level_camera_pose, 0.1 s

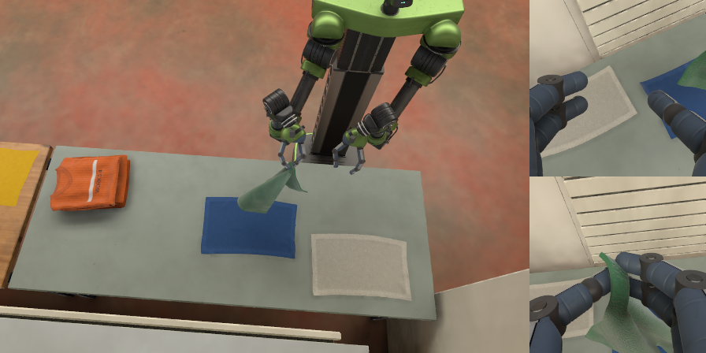R 111 1197 571, -7 47 -88, -100 0 9, 0, tips 0 -5 141, 12 7 144, -12 7 144. L 326 1267 602, -28 60 -75, -84 23 49, 50, tips 0 34 145, 12 -33 147, -12 -33 147. Base. Camera 2599, 1 91 40, 100 -2 0
R528799393493547412400500509000t500500500i500500500m500500500 L581817400472560425416523549050t500500500i500500500m500500500 B500500500

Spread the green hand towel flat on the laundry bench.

Rt500516491i500486493m500486493 L581817400472560425416523549051
